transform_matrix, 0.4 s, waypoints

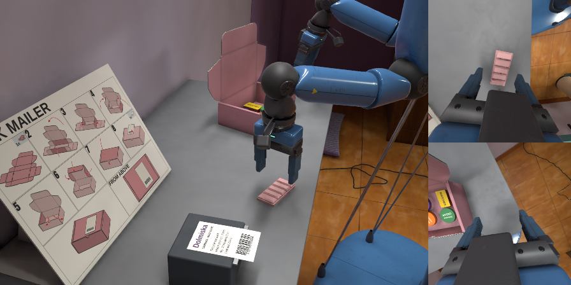R 476 -117 122, 26 0 -97, 0 -100 1, 84. L 259 442 62, 1 -11 -99, -100 1 -1, 73. Base. Camera -113 1183 575, 52 -71 -47, -80 -60 1
right matrix: 0.967 0.002 0.257 0.476 0.004 -1.000 -0.004 -0.117 0.257 0.005 -0.967 0.122; gripper: 0.084
left matrix: -0.006 -1.000 0.005 0.259 -0.994 0.005 -0.109 0.442 0.109 -0.006 -0.994 0.062; gripper: 0.073
base: 0.000 0.000 0.000

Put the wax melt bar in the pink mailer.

right matrix: 0.967 0.002 0.256 0.476 0.004 -1.000 -0.005 -0.117 0.256 0.005 -0.967 0.122
left matrix: -0.020 -1.000 0.002 0.257 -0.994 0.020 -0.105 0.443 0.105 -0.004 -0.994 0.016
